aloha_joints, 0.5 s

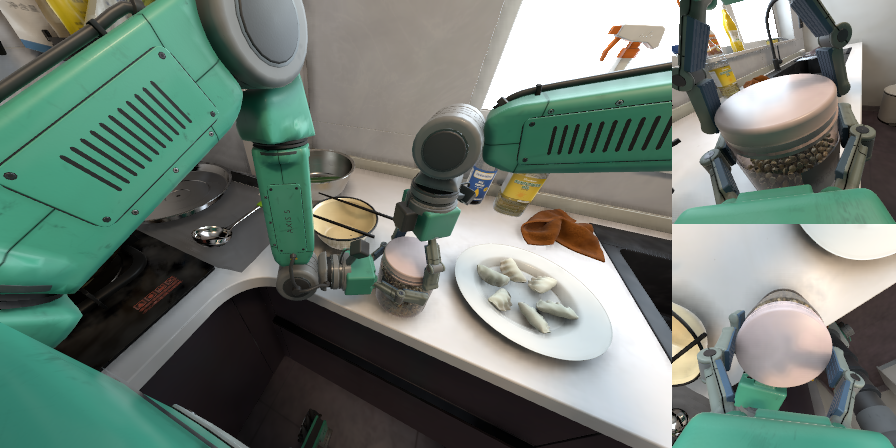R joints 115 7 72 97 -66 -74 -45, 425 18 937, 0 -1 -100, -79 -62 1, 100. L joints 122 -7 12 130 132 -86 -10, 428 11 909, 48 -88 -6, -88 -48 0, 106. Torso joints 240. Base. Head 24 40. Camera 121 35 1253, 70 31 -65, 41 -91 0
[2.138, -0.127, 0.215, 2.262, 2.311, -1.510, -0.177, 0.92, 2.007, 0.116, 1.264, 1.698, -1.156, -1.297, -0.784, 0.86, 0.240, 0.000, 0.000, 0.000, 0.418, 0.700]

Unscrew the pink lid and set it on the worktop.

[2.132, -0.127, 0.216, 2.258, 2.307, -1.509, -0.171, 0.83, 1.921, 0.137, 1.362, 1.697, -1.243, -1.384, -1.761, 0.78, 0.240, 0.000, 0.000, 0.000, 0.417, 0.700]
